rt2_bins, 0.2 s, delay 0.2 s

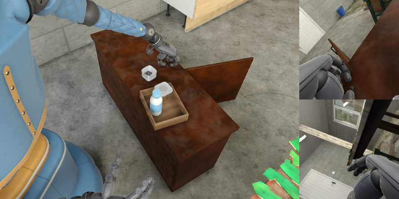R 449 59 607, 25 90 35, 96 -27 0, 90, tips 16 -7 124, 28 100 125, 6 100 125, -17 100 121. L 397 702 406, 0 0 -100, -93 -38 0, 9, tips 18 -28 108, 25 -64 109, 6 -44 75, -13 -41 67. Camera 563 -185 1257, -17 60 -78, 96 29 1

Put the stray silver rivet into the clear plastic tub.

0 128 128 128 128 128 128 16 128 128 128 128 128 128 128 128 128 128 128 128 128 128 128 128 128 128 240 128 126 128 128 131 128 128 128 128 128 128 128
